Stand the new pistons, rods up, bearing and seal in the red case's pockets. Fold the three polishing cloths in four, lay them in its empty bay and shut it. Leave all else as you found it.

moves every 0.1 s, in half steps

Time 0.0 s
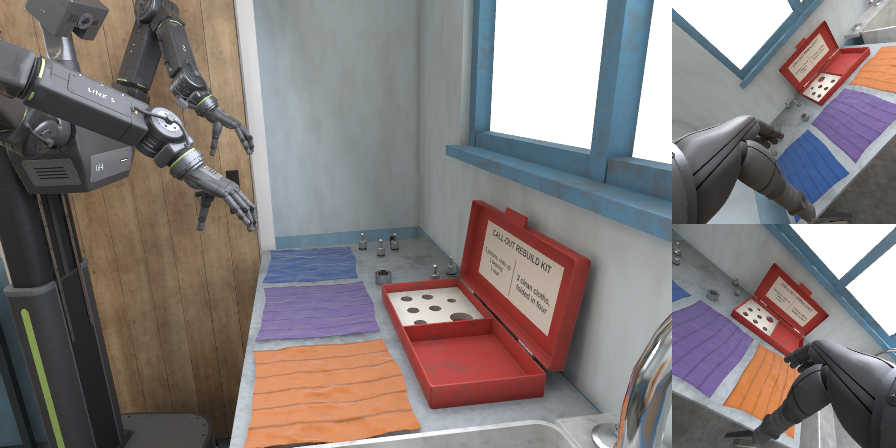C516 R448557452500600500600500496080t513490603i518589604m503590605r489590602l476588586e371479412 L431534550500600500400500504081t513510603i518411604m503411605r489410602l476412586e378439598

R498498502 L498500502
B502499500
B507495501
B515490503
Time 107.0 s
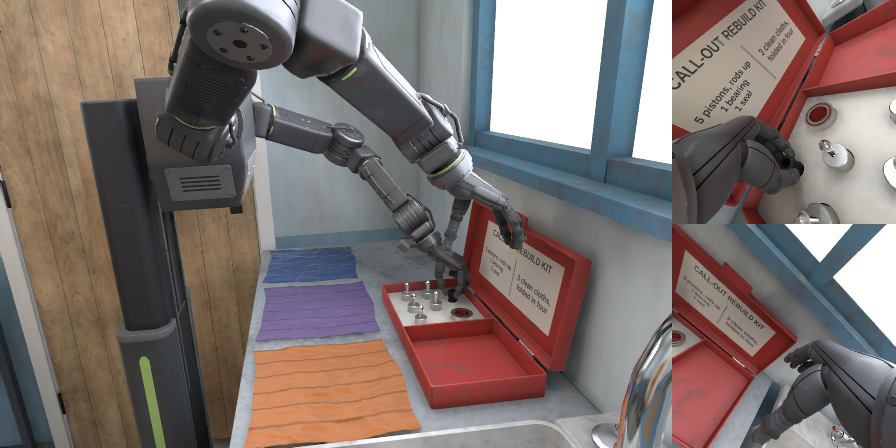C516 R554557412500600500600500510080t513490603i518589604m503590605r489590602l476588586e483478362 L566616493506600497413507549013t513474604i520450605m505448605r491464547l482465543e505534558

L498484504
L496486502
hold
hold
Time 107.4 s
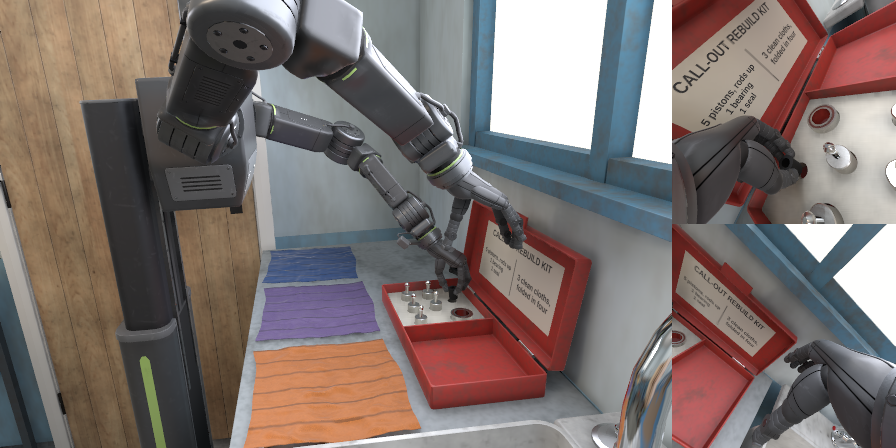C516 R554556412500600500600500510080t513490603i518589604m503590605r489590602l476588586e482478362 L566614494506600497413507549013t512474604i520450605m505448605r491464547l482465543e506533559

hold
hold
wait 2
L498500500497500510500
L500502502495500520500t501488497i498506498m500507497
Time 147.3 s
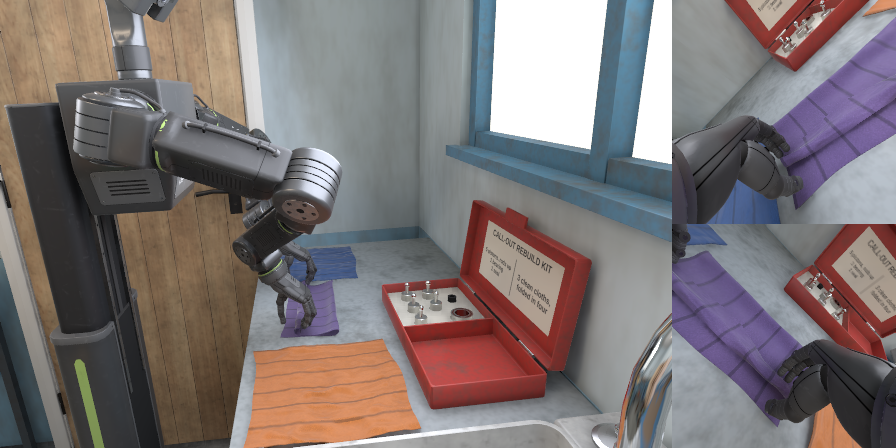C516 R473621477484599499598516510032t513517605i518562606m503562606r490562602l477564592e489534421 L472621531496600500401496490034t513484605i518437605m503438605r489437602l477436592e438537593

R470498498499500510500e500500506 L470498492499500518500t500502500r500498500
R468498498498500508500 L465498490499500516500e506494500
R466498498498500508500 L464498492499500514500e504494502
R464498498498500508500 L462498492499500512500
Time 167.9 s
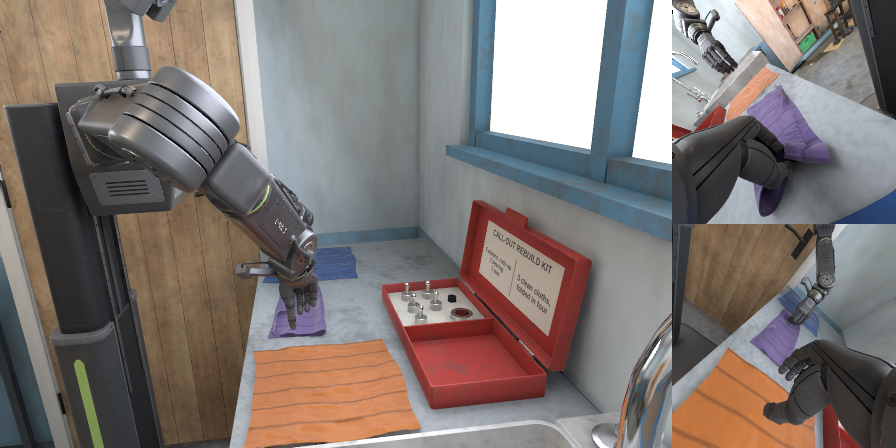C516 R478598439500600500499500600040t513513605i518566605m503565606r490566602l477567592e463506362 L471624527500600495494505600000t512464602i514453605m502453604r489456602l476455592e424545594

hold
Li502518492l501501500
hold
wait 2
L500496496
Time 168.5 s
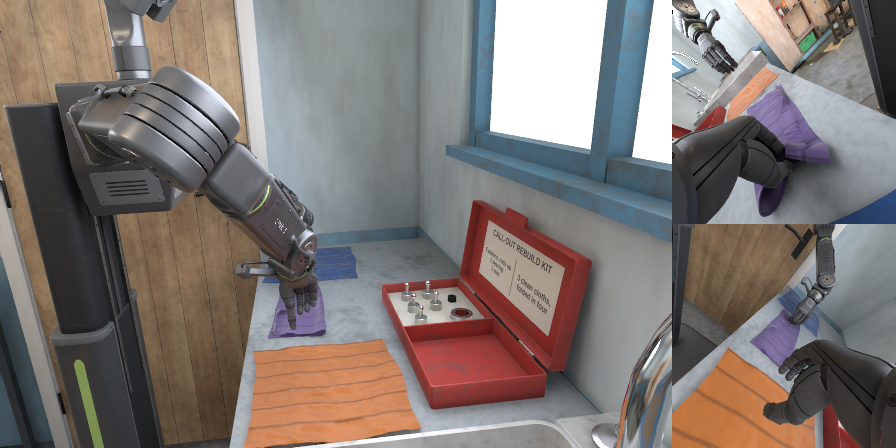C516 R478598439500600500499500600040t513513605i518566605m503565606r490566602l477567592e463506362 L471624527500600495494505600000t512464602i514452605m502453604r489458602l477456592e424545594

L500490492
L499482488
L499478486
L499478486
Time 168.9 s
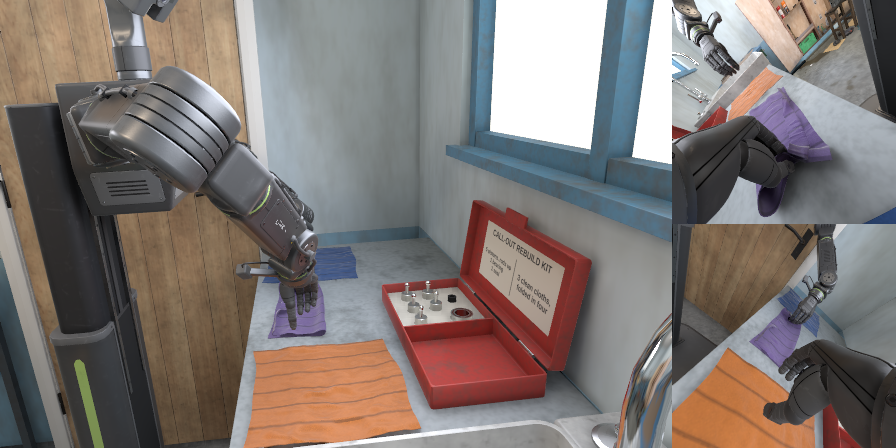C516 R478598439500600500499500600040t513513605i518566605m503565606r490566602l477567592e463506362 L471622525500600495494505600000t512464602i514452605m502454604r489458602l477456592e424544594

L499478486
L501478486
L501478486
L499478486
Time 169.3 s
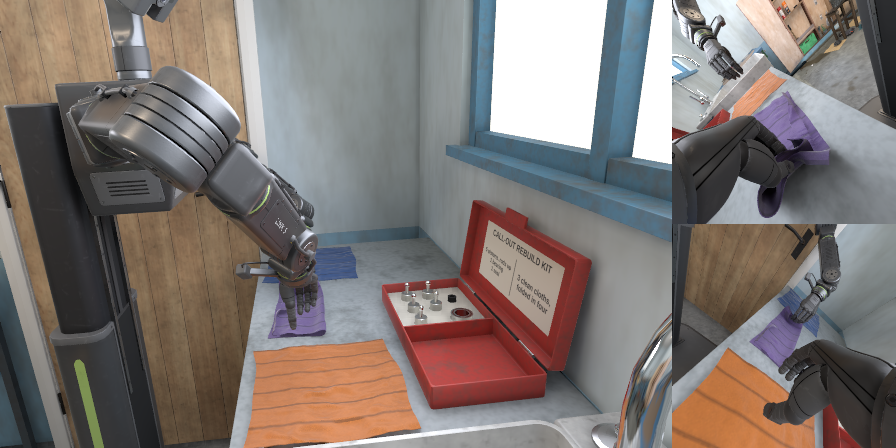C516 R478598439500600500499500600040t513513605i518566605m503565606r490566602l477567592e463506362 L472618523500600495494505600000t512464602i514452605m502454604r489458602l477456592e425544595

L499480488
hold
hold
L498498498498500500500
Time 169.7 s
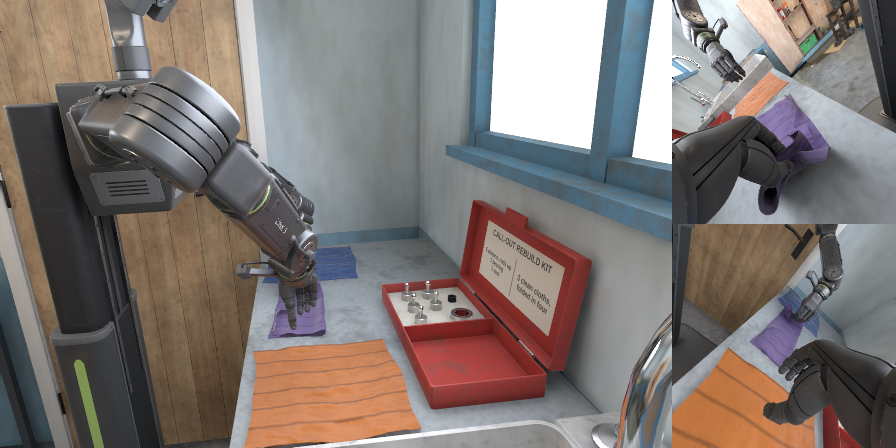C516 R478598439500600500499500600040t513513605i518566605m503565606r490566602l477567592e463506362 L472616521500600495494505600000t512464602i514452605m502454604r489458602l477456592e425543595

hold
hold
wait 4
L498500502
hold
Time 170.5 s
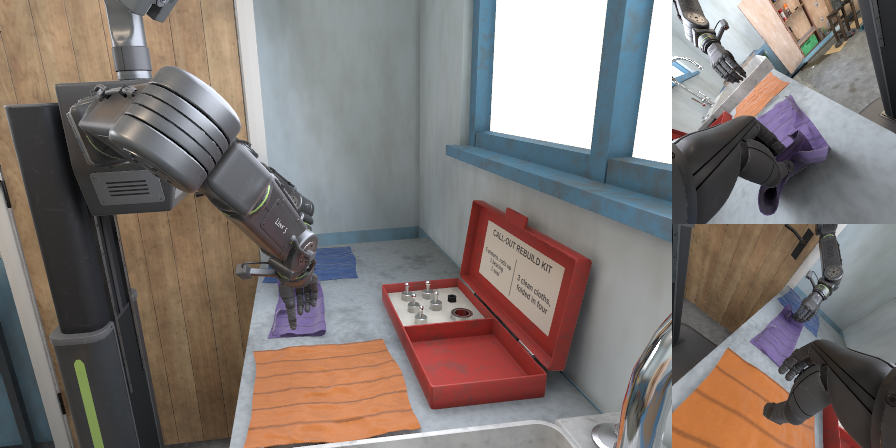C516 R478598439500600500499500600040t513513605i518566605m503565606r490566602l477567592e463506362 L472616521500600494494506600000t512464602i514452605m502454604r489458602l477456592e425543595

hold
hold
L499492490504500500500
L499484482506500500500e518494497
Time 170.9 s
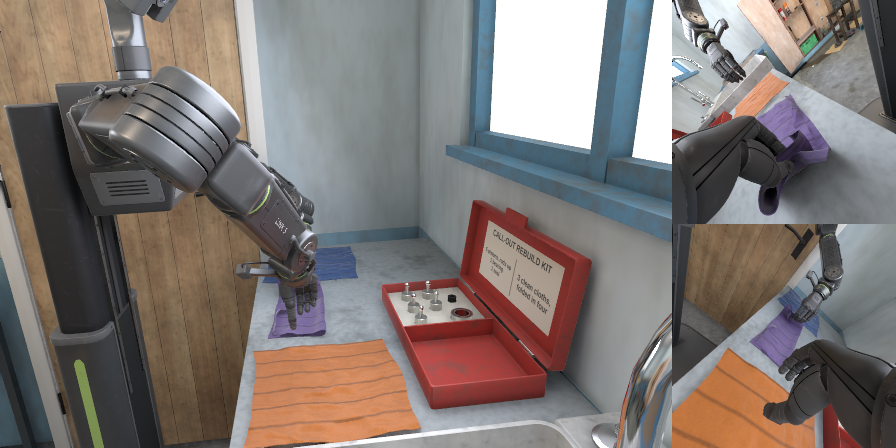C516 R478598439500600500499500600040t513513605i518566605m503565606r490566602l477567592e463506362 L472616521500600495494505600000t512464602i514452605m502454604r489458602l477456592e425543595

L500476470510500499500e524498493
L502470464512500499500
L502466458514500501500
L502466458514500501500
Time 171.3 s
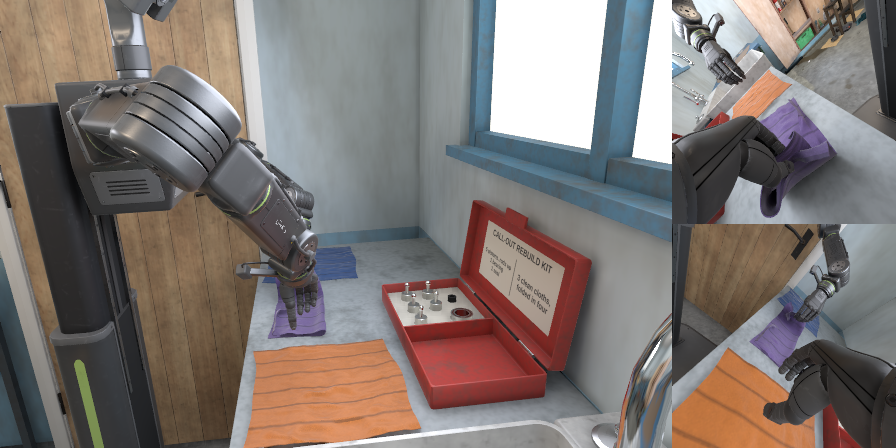C516 R478598439500600500499500600040t513513605i518566605m503565606r490566602l477567592e463506362 L472611515500600502494498600000t512464602i514452605m502454604r489458602l477456592e430543593

L504464458514500501500
L502466458514500501500
L504468456516500499500
L502470454516500499500
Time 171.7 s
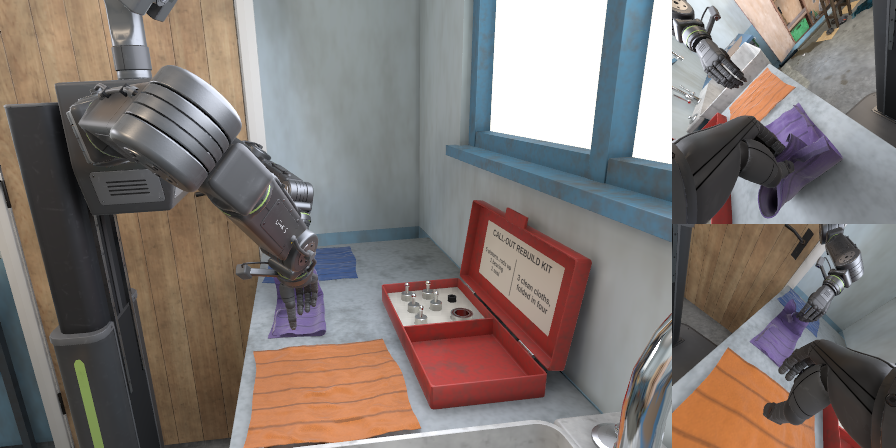C516 R478598439500600500499500600040t513513605i518566605m503565606r490566602l477567592e463506362 L473605508499599511494489599000t512464602i514452605m502454604r489458602l477456592e436546589

L503478452516500499500
L501486452516500501500
L501498452518500501500
L501508452518500501500
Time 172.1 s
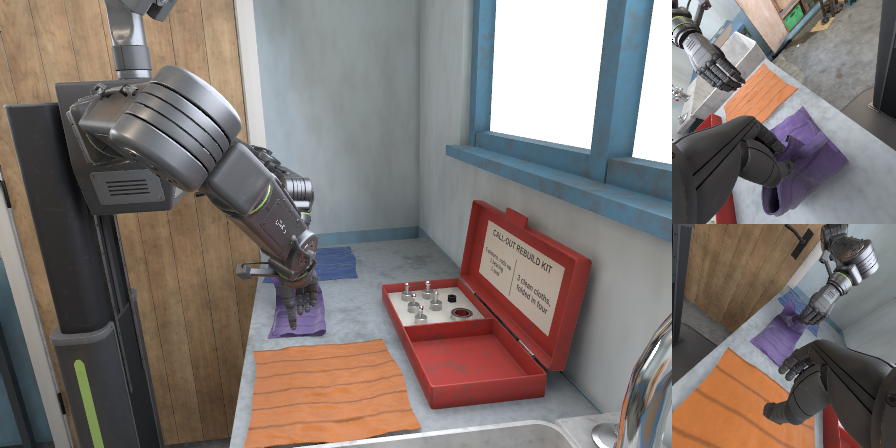C516 R478598439500600500499500600040t513513605i518566605m503565606r490566602l477567592e463506362 L473604500499598521494479597000t512464602i514452605m502454604r489458602l477456592e444550582

L502516454518500501500
L502520456518500501500e551514445
L502524458518500501500e555502447
L502526460516500501500e557492447
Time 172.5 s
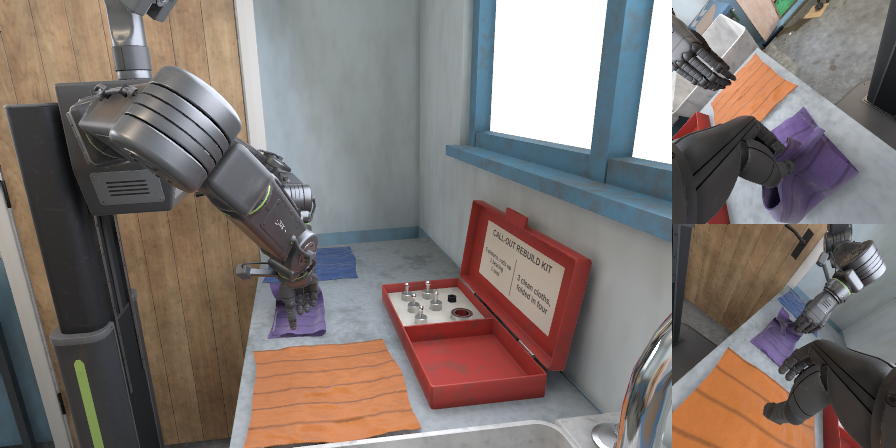C516 R478598439500600500499500600040t513513605i518566605m503565606r490566602l477567592e463506362 L474607493498595532494468595000t512464602i514452605m502454604r489458602l477456592e452553572

L502526462516500499500e555490447
L500524462516500501500e553488445
L500522466514500501500e545490448
L501516472512500499500e536490454
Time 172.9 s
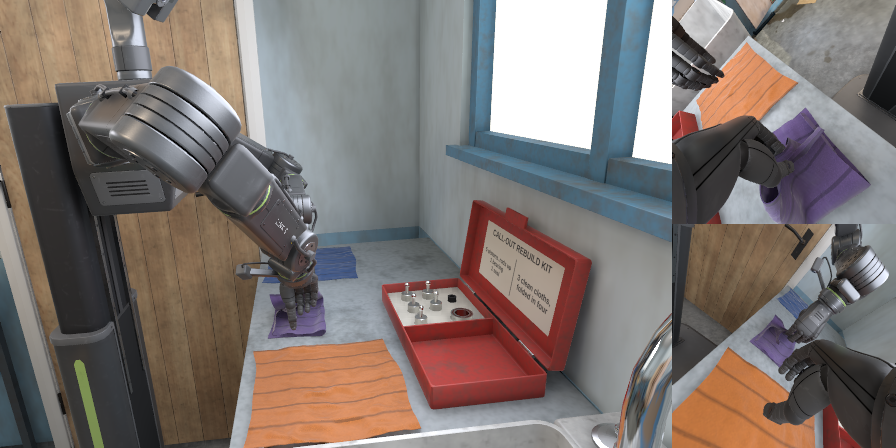C516 R478598439500600500499500600040t513513605i518566605m503565606r490566602l477567592e463506362 L474611487497592540494460592000t512464602i514452605m502454604r489458602l477456592e461551563

L499510482e521494471
hold
hold
hold
hold
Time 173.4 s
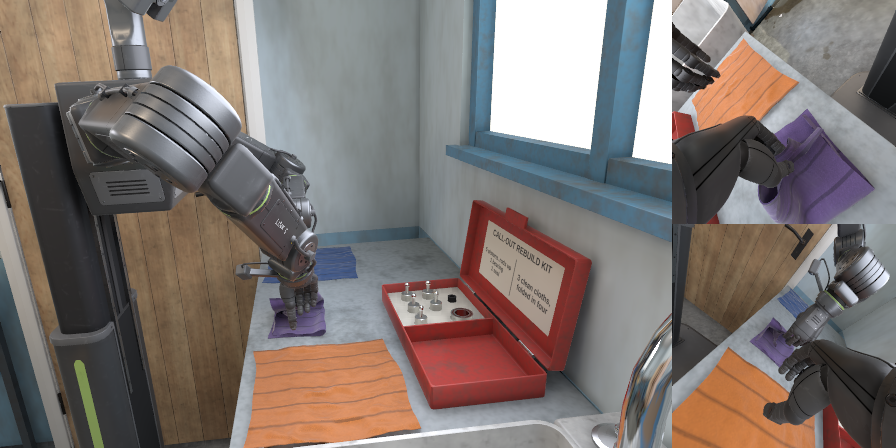C516 R478598439500600500499500600040t513513605i518566605m503565606r490566602l477567592e463506362 L474612485498590543494457590000t512464602i514452605m502454604r489458602l477456592e464550559

hold
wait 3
L498506496504500502500
L499510488506500502500e517496475
L499516482510500501500e524492463
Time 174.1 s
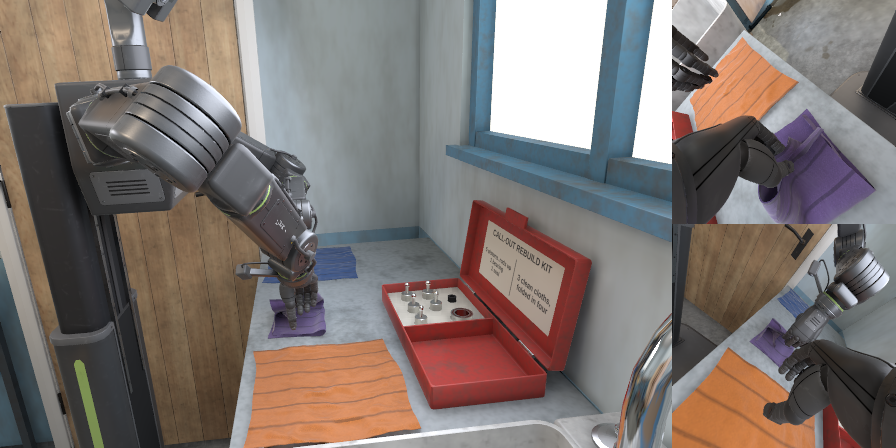C516 R478598439500600500499500600040t513513605i518566605m503565606r490566602l477567592e463506362 L474613484497590544494456590000t512464602i514452605m502454604r489458602l477456592e464550558

L499518478512500501500e528490456
L499520478514500501500e526492453
L501520478512500501500e523492451
L499518480512500501500e522492453
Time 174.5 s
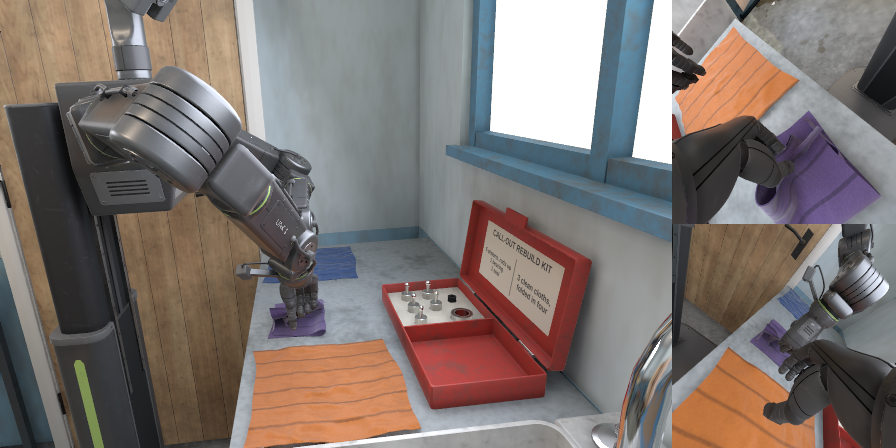C516 R478598439500600500499500600040t513513605i518566605m503565606r490566602l477567592e463506362 L474616481497587550495450586000t512464602i514452605m502454604r489458602l477456592e469549550

L499516482510500499500e520492457
L499514484508500500500e516492461
L499514484506500500500e514492465
L499514486506500500500e512490469
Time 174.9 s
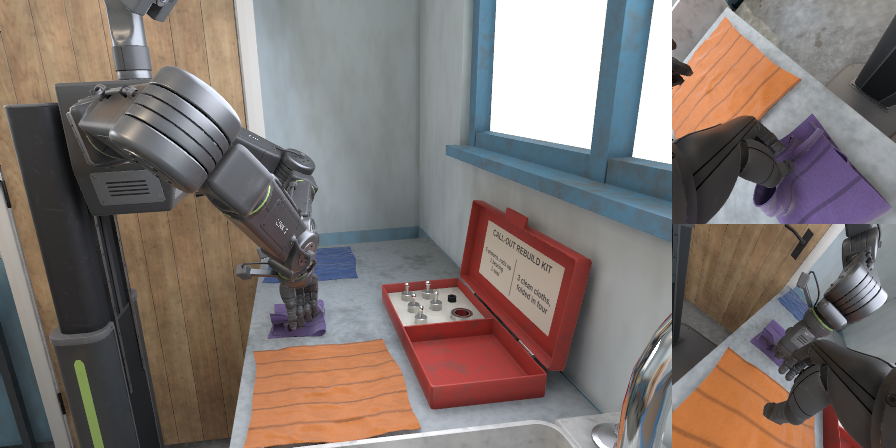C516 R478598439500600500499500600040t513513605i518566605m503565606r490566602l477567592e463506362 L475619477496583555495444583000t512464602i514452605m502454604r489458602l477456592e472548543

L499512490e512490469
L500508494502500500500
hold
L498500500
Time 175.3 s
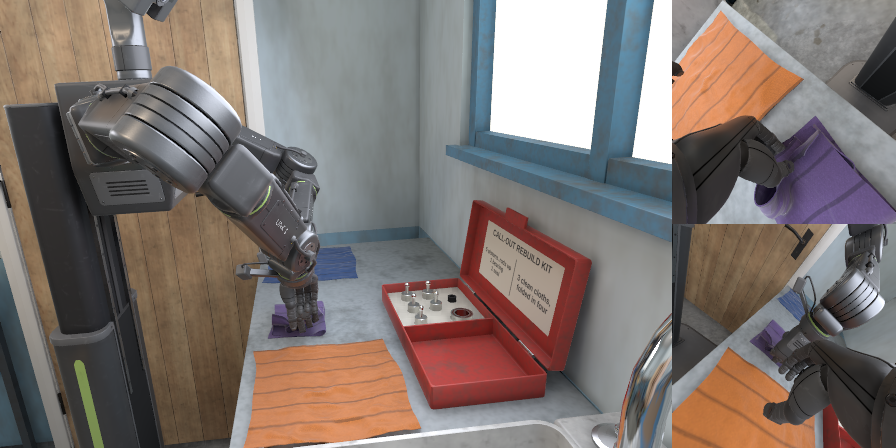C516 R478598439500600500499500600040t513513605i518566605m503565606r490566602l477567592e463506362 L475621476496582557495443582000t512464602i514452605m502454604r489458602l477456592e473546539

hold
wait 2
L498498498498500500500t505473485
L498498496494500500500t504481490i502514494m501504498r500497500l499497500
L500496496490500499500t502498498i503503498m501498500r500492500l500495500
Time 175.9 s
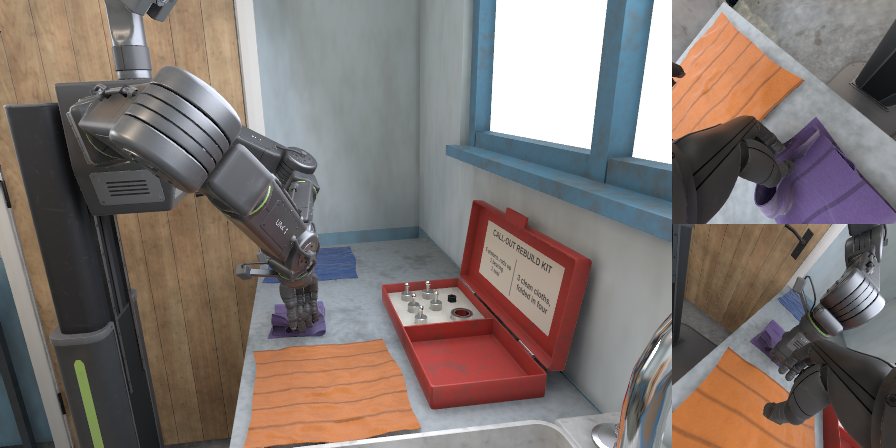C516 R478598439500600500499500600040t513513605i518566605m503565606r490566602l477567592e463506362 L475621475496583556495444582000t512464603i514452605m502453604r489457602l477455592e473546540

L500496494490500499500t501510502i503495500m501493501r501492500l499490500
L500496494490500499500t500512502i502494501m501493501r501492500l500492500
L498496494490500499500t499512502i501493501r500494500l500494500
L498496494490500499500t500505500i501497500m500498500l501497500
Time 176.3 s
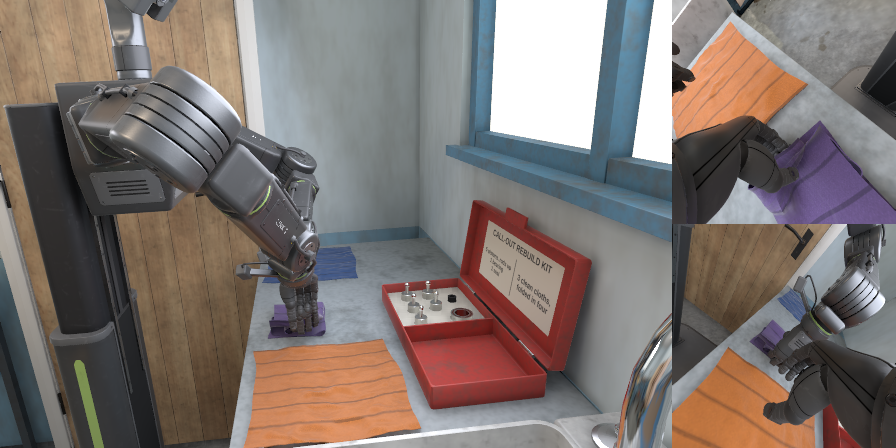C516 R478598439500600500499500600040t513513605i518566605m503565606r490566602l477567592e463506362 L475621474497585552495448585014t513473604i517447605m504446605r490448602l476446592e472547541

L498496494490500499500t500501500
Ll500499500
hold
hold
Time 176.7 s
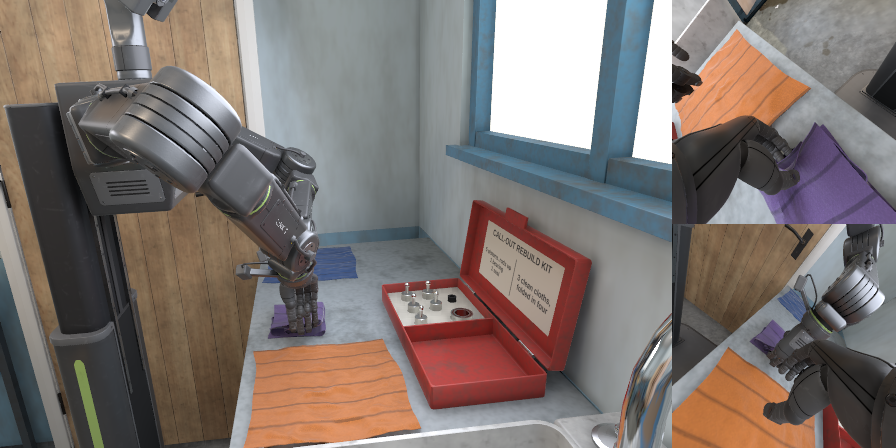C516 R478598439500600500499500600040t513513605i518566605m503565606r490566602l477567592e463506362 L475620473497588547494453588018t513476604i518445605m504445605r489445602l477444592e472547543

hold
L498498502
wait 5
L500498494494500500500
L499496488488500499500
L499494482482500499500
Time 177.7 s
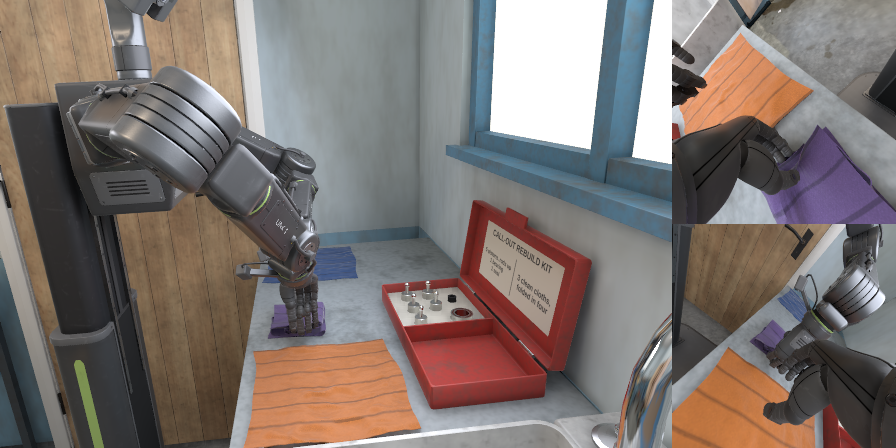C516 R478598439500600500499500600040t513513605i518566605m503565606r490566602l477567592e463506362 L475620471497590544494456590018t513476604i518445605m504445605r489445602l477444592e472547543

L499490480480500497500
L501484482478500497500
L499476486476498497500
L500462496474498497500
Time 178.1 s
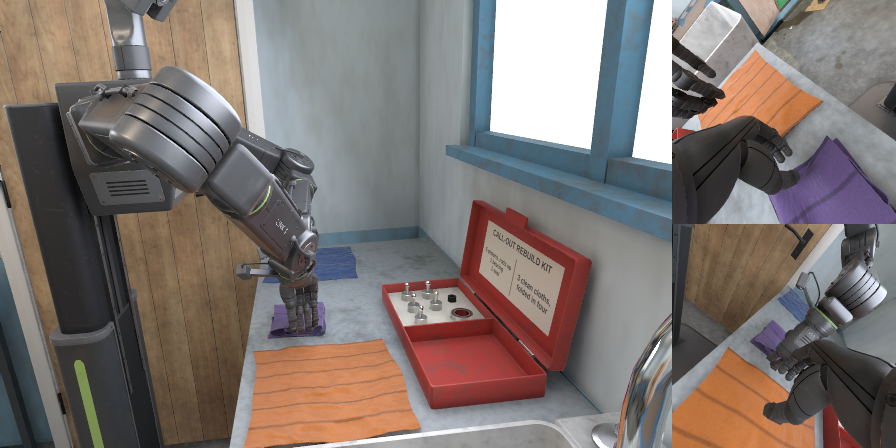C516 R478598439500600500499500600040t513513605i518566605m503565606r490566602l477567592e463506362 L476617468498595532493468595018t513476604i518445605m504445605r489445602l477444592e471548546

L498452504472496497500t500504500i500497500m500496500r500496500l500496500
L499446516472496497500t500509500i500491500m500491500r500491500l500491500
L497448526472494497500t500510500i500490500m500490500r500490500l500489500
L499460548480492499500r500493500
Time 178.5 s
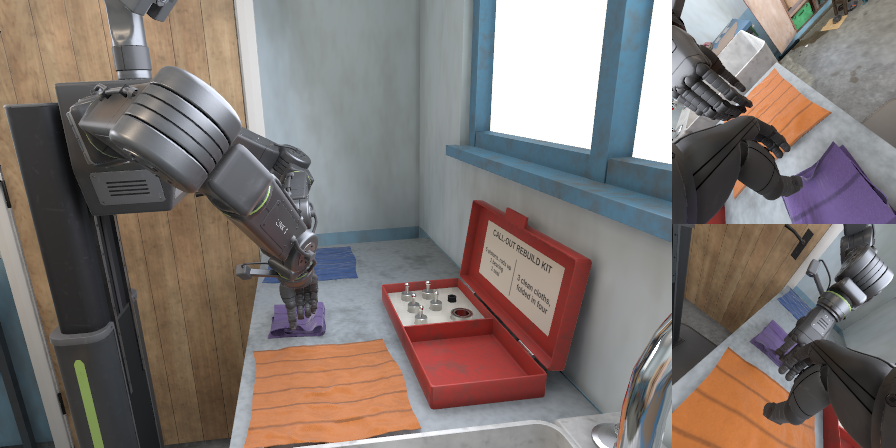C516 R478598439500600500499500600040t513513605i518566605m503565606r490566602l477567592e463506362 L476609470499599516490484598035t513484604i518436605m503436605r489436602l477434592e468546556

L498474568486492499500t500504500
L499484588492490498500
L497488600494490498500e451468593
L498490608494488500500e443462593
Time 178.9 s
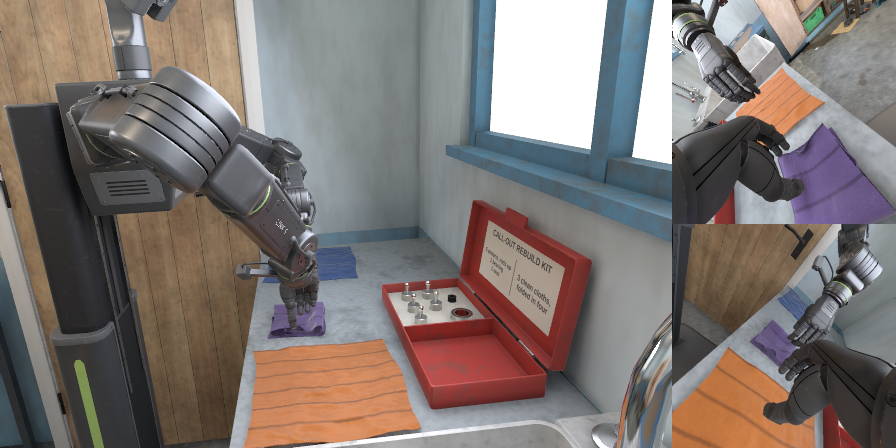C516 R478598439500600500499500600040t513513605i518566605m503565606r490566602l477567592e463506362 L476606484499600510485490598040t512487604i518435605m503435605r489434602l477432592e461543571

L500492610494488500500e439458589
L500492610494488500500
L500492610496488498500
L500492610496488498500
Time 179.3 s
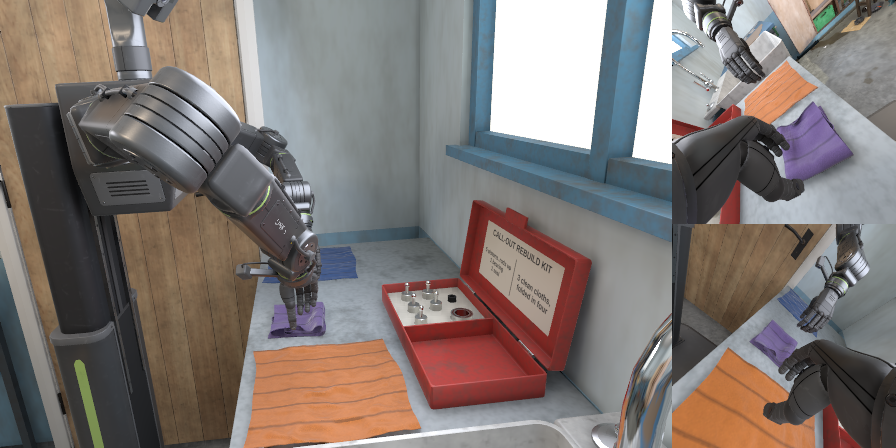C516 R478598439500600500499500600040t513513605i518566605m503565606r490566602l477567592e463507362 L476605503499600506478494597040t512487604i518435605m503435605r489434602l477432592e449536587

L498492608496490498500
L500492608494490498500
L500492608494488498500
L500492606494488498500
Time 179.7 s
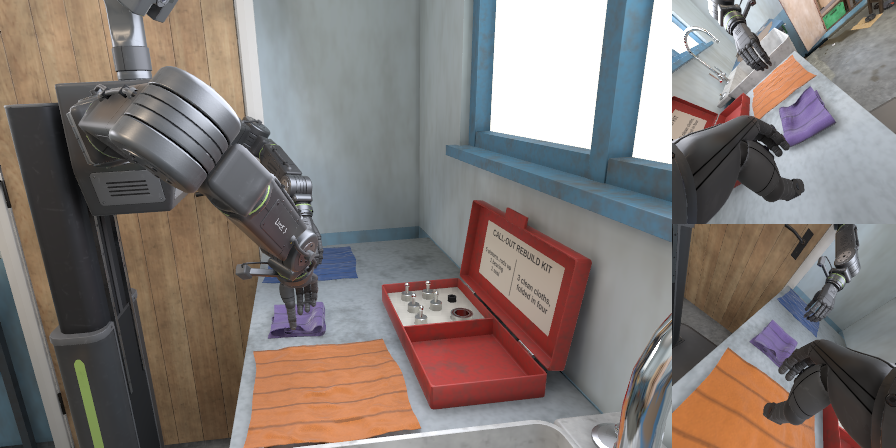C516 R478598439500600500499500600040t513513605i518566605m503565606r490566602l477567592e463507362 L477603521500600503471498596040t512487604i518435605m503435605r489434602l477432592e436528597

L499494600496490500500
L498494586496492500500
L500494572498492500500
L499496554498494498500
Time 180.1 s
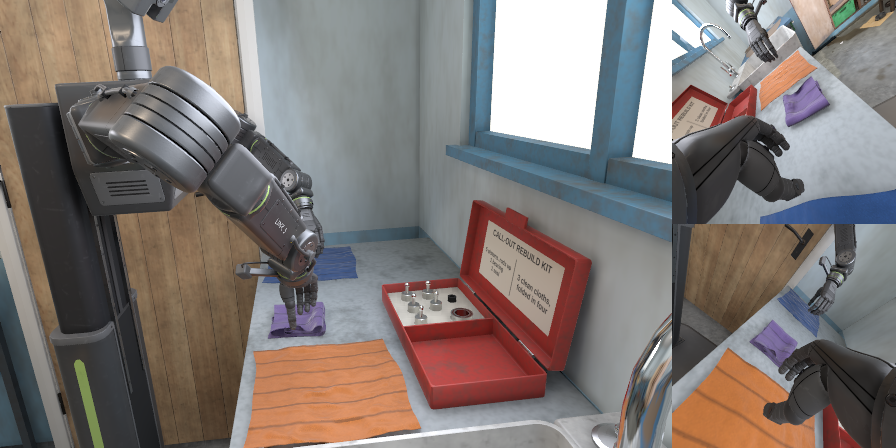C516 R478598439500600500499500600040t513513605i518566605m503565606r490566602l477567592e463507362 L477602536500600500466500594040t512487604i518435605m503435605r489434602l477432592e425523602

L500496538
L499498520500498500500
L498498508
hold
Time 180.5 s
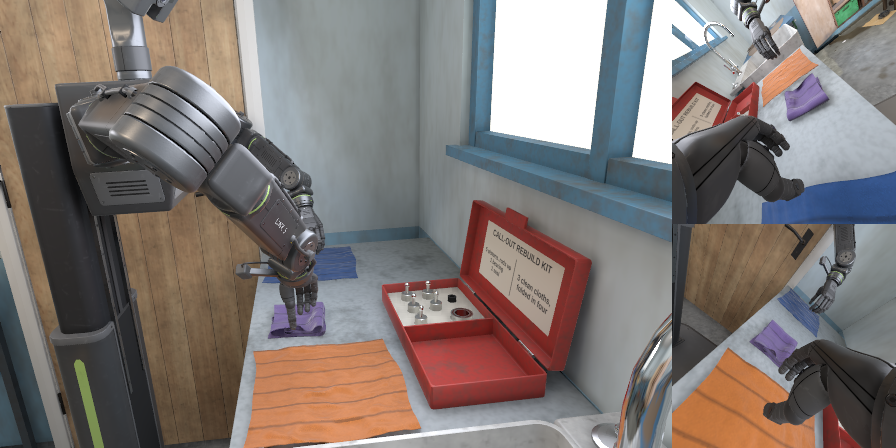C516 R478598439500600500499500600040t513513605i518566605m503565606r490566602l477567592e463506362 L477602540500600500465500594040t512487604i518435605m503435605r489434602l477432592e422521603

hold
hold
R496500508t500495500i500505500m500505500r500505500l500505500
R497500520e515508511
R496502536e523518517
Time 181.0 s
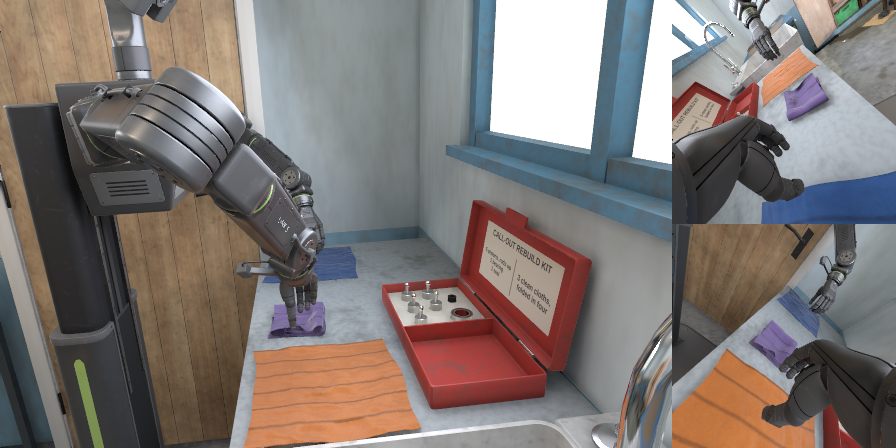C516 R478598441500600500499500600048t513509605i518570606m503569606r489570602l477572592e464507363 L477602540500600500465500594040t512487604i518435605m503435605r489434602l477432592e422521603

R495502550500498500500e527530523 Le502498500
R494504568e532544528
R492504581500496498500e536554536
R493506589e540558546
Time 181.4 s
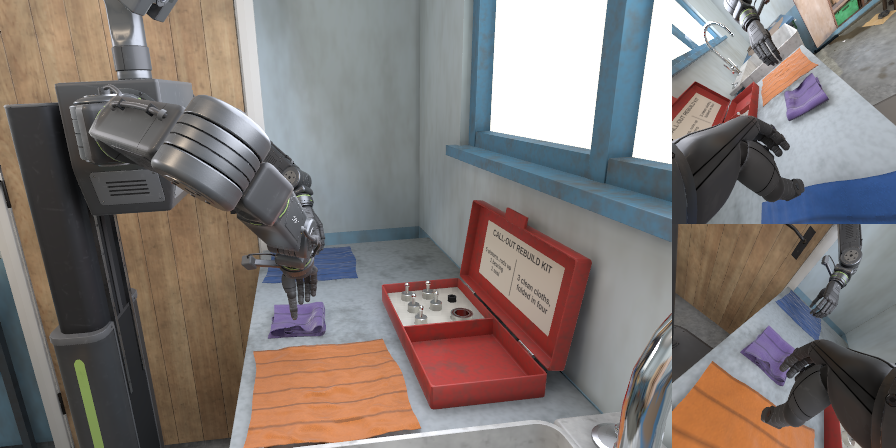C516 R477599452500600499497501600049t513508605i518571605m503570606r489571602l477572592e469513368 L477602540500600500465500594040t512487604i518435605m503435605r489434602l477432592e422521603

R493504593e547550560
R493504594502498500500e547546566
R491504593502496500500e546542570
R491506589e542538572
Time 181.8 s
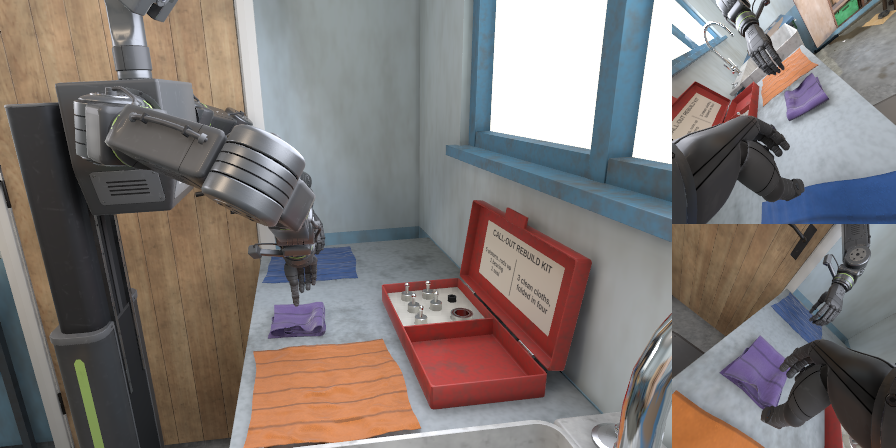C516 R477600468500600499495501600049t513508605i518571605m503570606r489571602l477572592e477521378 L477602540500600500465500594040t512487604i518435605m503435605r489434602l477432592e422521603

R490508585
R492510575502498500500
R493514564
R493518556
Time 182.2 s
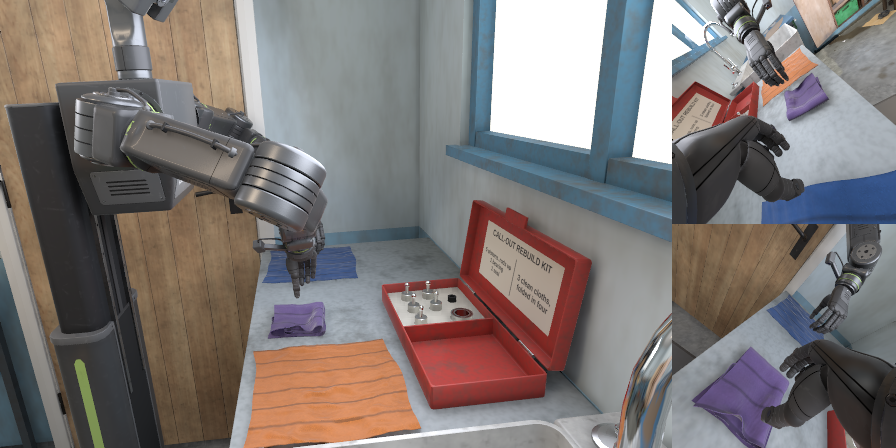C516 R476602481500600500494500600049t513508605i518571605m503570606r489571602l477572592e483527390 L477602540500600500465500594040t512487604i518435605m503435605r489434602l477432592e422521603

R493520552
R491524551
R493524550
R493524550
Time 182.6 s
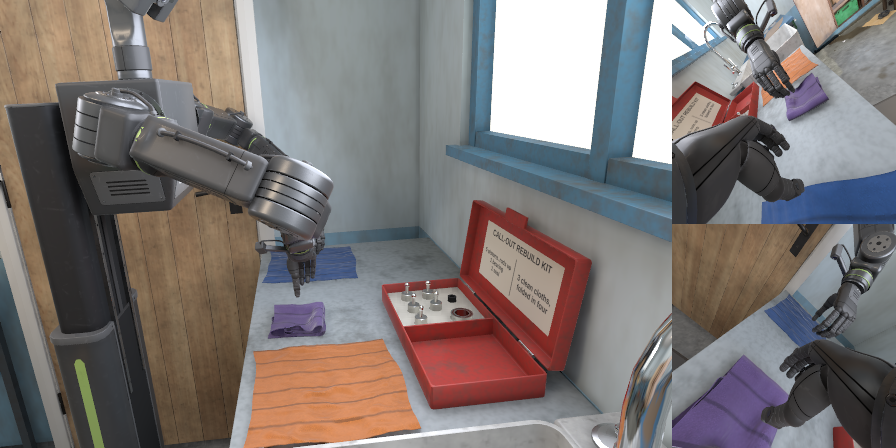C516 R475607490499600500494500600049t513508605i518571605m503570606r489571602l477572592e485533398 L477602540500600500465500594040t512487604i518435605m503435605r489434602l477432592e422521603

R492522546
R494518538
R493514528
R495508516
